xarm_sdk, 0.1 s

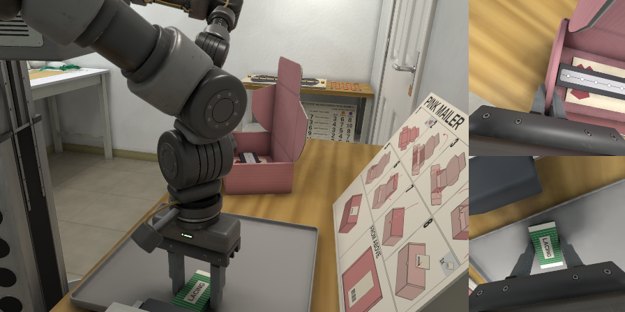R 402 -473 17, 0 0 -100, -91 42 0, 50. L 470 116 43, 42 3 -91, 7 -100 0, 9. Base. Camera 430 -897 383, 4 94 -35, 100 -4 3
right.set_servo_cartesian([401.7, -472.6, 17.0, -179.8, 0.0, -115.1])
right.set_gripper_position(387)
left.set_servo_cartesian([469.9, 116.1, 43.1, 179.9, -25.0, 4.2])
left.set_gripper_position(69)
base.move(0.0, 0.0, 0.0)

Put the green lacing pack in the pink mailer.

right.set_servo_cartesian([401.8, -472.6, 16.9, -179.8, 0.0, -115.2])
right.set_gripper_position(363)
left.set_servo_cartesian([470.1, 116.3, 43.4, 180.0, -25.3, 4.1])
left.set_gripper_position(0)
